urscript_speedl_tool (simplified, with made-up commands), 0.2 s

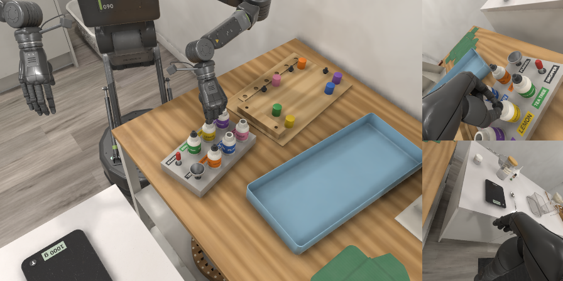R -447 765 800, 0 100 0, 22 0 -98, 96, tips 15 -12 123, 21 106 124, 4 106 125, -13 107 122, -28 104 102. L -2 939 876, 1 100 -2, -40 2 92, 2, tips 16 -34 124, 16 -57 126, 7 -45 65, -10 -42 58, -22 -41 52. Base. Camera 1081, 0 77 64, 100 0 0

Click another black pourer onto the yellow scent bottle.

right: speedl(in_tool([-0.002, -0.003, -0.001, 0.00, 0.00, 0.00]), a=5)
right: rq_move(0)
right: set_thumb([0.000, 0.000, 0.000])
right: set_index([0.000, 0.000, 0.000])
right: set_middle([0.000, 0.000, 0.000])
right: set_ring([0.000, 0.000, 0.000])
right: set_little([0.000, 0.000, 0.000])
left: speedl(in_tool([0.001, 0.004, 0.053, 0.00, 0.00, 0.00]), a=5)
left: rq_move(255)
left: set_thumb([0.005, -0.041, -0.020])
left: set_index([0.010, 0.040, -0.020])
left: set_middle([0.000, 0.000, -0.005])
left: set_ring([0.000, 0.000, 0.000])
left: set_little([0.000, 0.000, 0.000])
set_base([0.000, 0.000, 0.00])
